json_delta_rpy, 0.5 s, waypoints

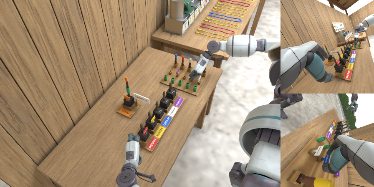R 602 -435 58, 47 2 -88, -6 100 0, 26, tips 21 25 153, 22 89 155, 9 54 92. L 540 319 215, 22 -52 -83, -59 60 -54, 68, tips 21 -14 153, 30 -102 155, 6 -102 155. Base. Camera 150 735 1242, 42 -52 -74, -82 -57 -7

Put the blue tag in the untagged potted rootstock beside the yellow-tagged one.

{"right": {"position": {"x": -0.3, "y": 0.8, "z": 27.2}, "grip": 0.07, "thumb": {"thumb_x": 1.3, "thumb_y": 15.5, "thumb_z": -3.2}, "index": {"index_x": 2.2, "index_y": -15.6, "index_z": -3.1}, "middle": {"middle_x": 0.0, "middle_y": -0.7, "middle_z": -7.8}}, "left": {"position": {"x": 0.4, "y": -0.2, "z": -0.1}, "grip": 0.58, "thumb": {"thumb_x": -0.2, "thumb_y": -0.1, "thumb_z": -0.1}, "middle": {"middle_x": 0.0, "middle_y": -0.2, "middle_z": -0.3}}}
